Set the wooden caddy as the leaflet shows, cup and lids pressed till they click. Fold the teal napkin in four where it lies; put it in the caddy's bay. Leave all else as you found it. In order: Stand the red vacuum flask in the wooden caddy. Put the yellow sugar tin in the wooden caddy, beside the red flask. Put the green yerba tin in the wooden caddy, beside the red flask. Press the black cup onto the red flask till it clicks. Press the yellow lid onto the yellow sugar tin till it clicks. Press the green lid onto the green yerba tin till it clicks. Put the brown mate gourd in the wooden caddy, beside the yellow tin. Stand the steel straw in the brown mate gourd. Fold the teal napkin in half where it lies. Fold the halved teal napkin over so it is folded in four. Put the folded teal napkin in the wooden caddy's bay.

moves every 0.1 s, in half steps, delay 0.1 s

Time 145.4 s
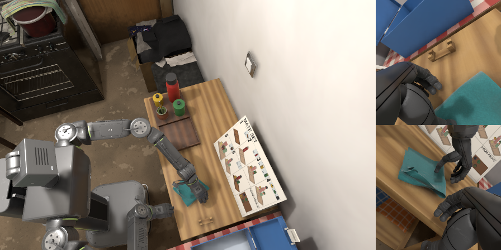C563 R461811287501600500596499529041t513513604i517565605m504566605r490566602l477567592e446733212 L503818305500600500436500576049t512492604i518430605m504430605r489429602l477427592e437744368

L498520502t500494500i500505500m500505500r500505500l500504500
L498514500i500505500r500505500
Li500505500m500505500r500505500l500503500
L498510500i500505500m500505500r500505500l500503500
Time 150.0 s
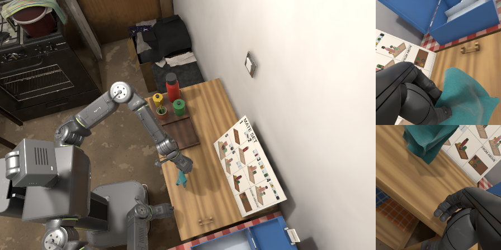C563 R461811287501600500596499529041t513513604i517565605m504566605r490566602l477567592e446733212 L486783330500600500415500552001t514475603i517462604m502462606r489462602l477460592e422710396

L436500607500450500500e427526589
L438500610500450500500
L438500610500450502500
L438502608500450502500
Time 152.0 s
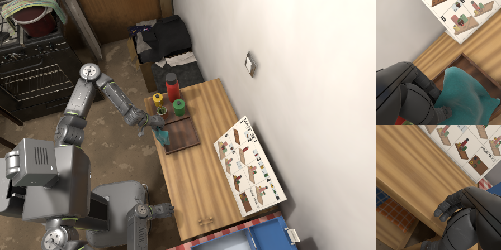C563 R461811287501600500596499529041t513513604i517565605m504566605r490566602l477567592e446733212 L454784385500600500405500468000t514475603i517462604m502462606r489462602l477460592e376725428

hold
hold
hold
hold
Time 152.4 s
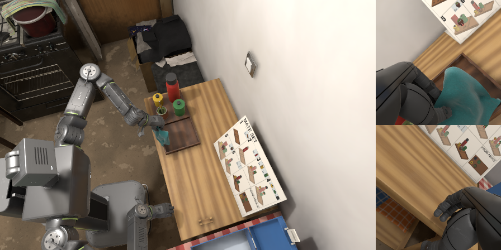C563 R461811287501600500596499529041t513513604i517565605m504566605r490566602l477567592e446733212 L454784385500600500405500468000t514475603i517462604m502462606r489462602l477460592e376725428

hold
L512512503
L525528508
L537544511e535510493
L545554513e539514493
L547556514500500500500
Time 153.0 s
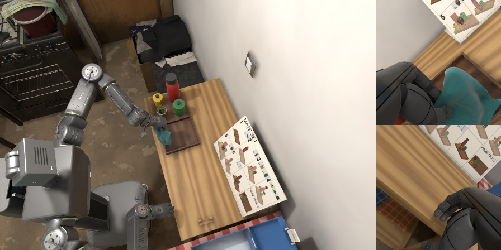C563 R461811287501600500596499529041t513513604i517565605m504566605r490566602l477567592e446733212 L457787386500600500405500468000t514475603i517462604m502462606r489462602l477460592e379726428

L549556514
L549556514
L549556514
L549554516
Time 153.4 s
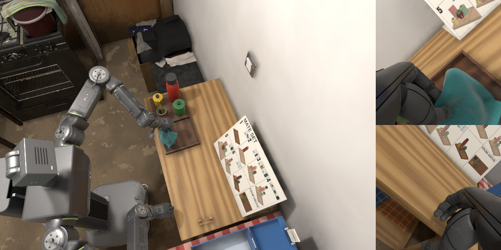C563 R461811287501600500596499529041t513513604i517565605m504566605r490566602l477567592e446733212 L465797389500600500405500468000t514475603i517462604m502462606r489462602l477460592e386728426

L551552516
L551548516
L553546516
L553544516e550512474
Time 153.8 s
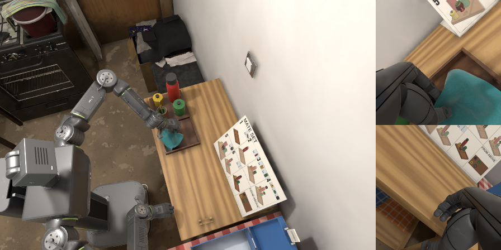C563 R461811287501600500596499529041t513513604i517565605m504566605r490566602l477567592e446733212 L473806391500600500405500468000t514475603i517462604m502462606r489462602l477460592e394730423

L553542516
L549536516
L539530513
L529518508t500489497i501502499m501498499r499493501l498494501
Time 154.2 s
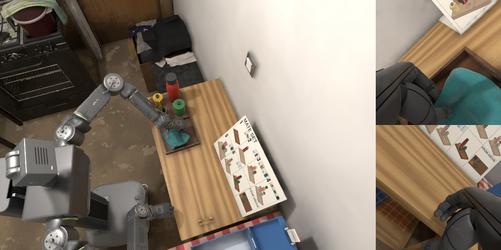C563 R461811287501600500596499529041t513513604i517565605m504566605r490566602l477567592e446733212 L482813394500600500405499468000t514475603i517462604m502462606r489462602l477460592e401733420

L518508505t499503500i501484502m500483501r499484501l497482502
L512500503t499514501i501472502m499472501r500476500l500473500
L508496503t499517501i499475500m501479499r501480500
L506494500i500484499m502486498r501489499
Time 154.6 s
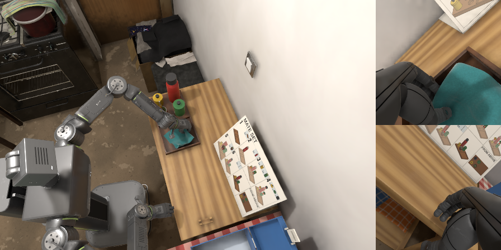C563 R461811287501600500596499529041t513513604i517565605m504566605r490566602l477567592e446733212 L486815396500600500405500468019t513478604i518447606m502445607r488446603l475443594e405734418

L506494502t500505500i500494499r501492499l501495499
L508494503t500501500m500497500
L508496503r500497500
L508496503
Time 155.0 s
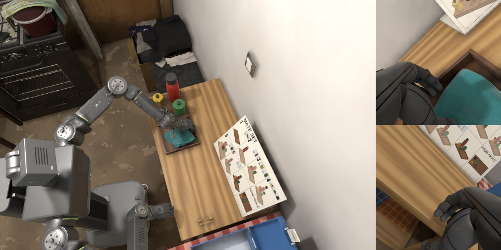C563 R461811287501600500596499529041t513513604i517565605m504566605r490566602l477567592e446733212 L488815396500600500405500468045t513490604i518432605m504432605r490432602l477431592e405734417

L506496500
L506496500
L508496501
L508496503
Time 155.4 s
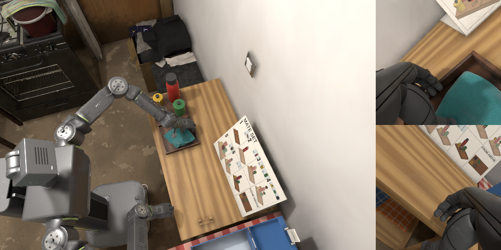C563 R461811287501600500596499529041t513513604i517565605m504566605r490566602l477567592e446733212 L489815397500600500405500468046t513490604i518432605m503431605r489431602l477430592e406734417

L508496503
L508496503
L508496503
L506496502
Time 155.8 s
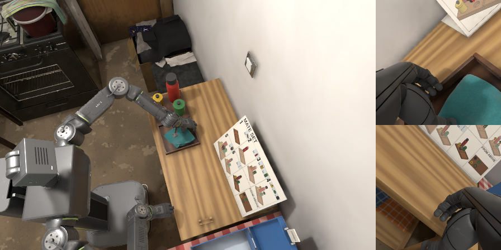C563 R461811287501600500596499529041t513513604i517565605m504566605r490566602l477567592e446733212 L491814397500600500405500468046t513490604i518432605m503431605r489431602l477430592e407734416

L506496500
L506496500
L506492502
L504472502
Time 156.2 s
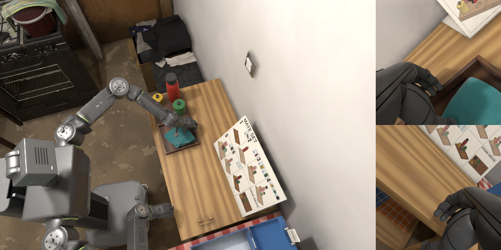C563 R461811287501600500596499529041t513513604i517565605m504566605r490566602l477567592e446733212 L492814398500600500405500468046t513490604i518432605m503431605r489431602l477430592e408734415

L502446500t500502500i500497500m500498500r500497500l500497500e496470502
L500414500t500504500i500496500m500496500r500496500l500496500
L498390498t500502500i500498500m500498500r500498500l500498500
L498372500t500506500i500495500m500495500r500495500l501497499
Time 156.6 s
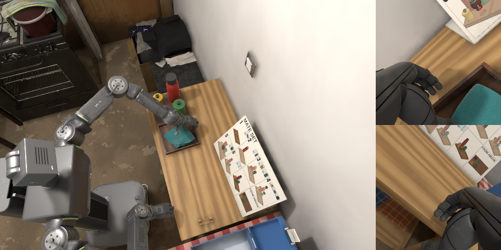C563 R461811287501600500596499529041t513513604i517565605m504566605r490566602l477567592e446733212 L493807398500600500405500468049t513491604i518429605m503430605r489429602l477427592e407730416

L498368498l500496499e479446506
L498388500l500497499e484452503
L498416498t500501500l500498500
L498448498
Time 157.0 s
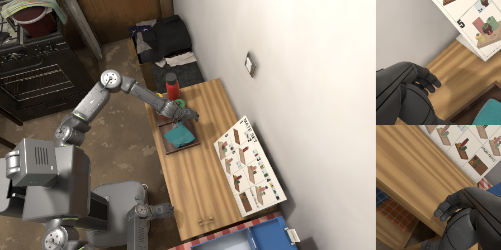C563 R461811287501600500596499529041t513513604i517565605m504566605r490566602l477567592e446733212 L493787398501600500405500468059t513497604i518425605m503425605r489424602l477423591e403722418

hold
hold
hold
hold
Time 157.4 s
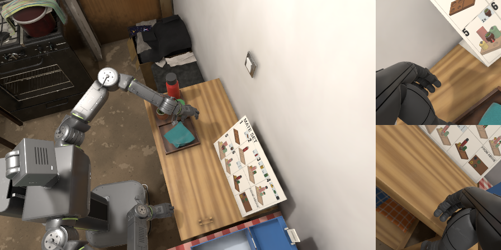C563 R461811287501600500596499529041t513513604i517565605m504566605r490566602l477567592e446733212 L493781398500600500405500468060t513497604i518425605m503425605r489424602l477424591e402719418

hold
hold
hold
hold
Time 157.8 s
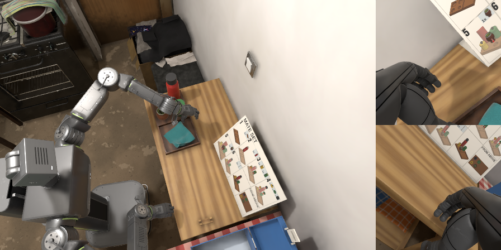C563 R461811287501600500596499529041t513513604i517565605m504566605r490566602l477567592e446733212 L493781398500600500405500468060t513497604i518425605m503425605r489424602l477424591e402719418

hold
hold
hold
hold
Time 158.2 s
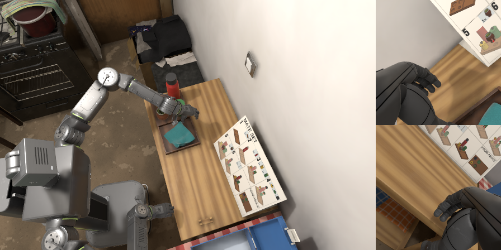C563 R461811287501600500596499529041t513513604i517565605m504566605r490566602l477567592e446733212 L493781398500600500405500468060t513497604i518425605m503425605r489424602l477424591e402719418

done
